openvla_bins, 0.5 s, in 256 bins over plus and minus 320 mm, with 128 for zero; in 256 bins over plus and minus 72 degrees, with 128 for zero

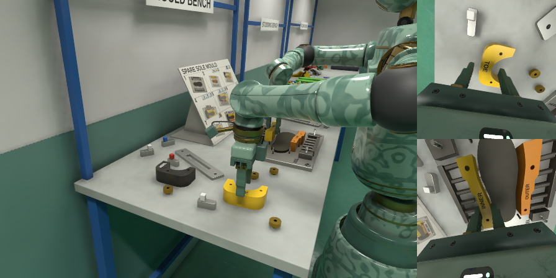R 236 -33 1032, -2 93 37, 89 18 -42, 21. L 86 111 684, -2 93 37, 34 -34 87, 54. Base. Camera 409, 3 -93 -37

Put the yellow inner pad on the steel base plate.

128 135 131 128 128 128 0 128 136 132 128 128 128 126 128 128 128
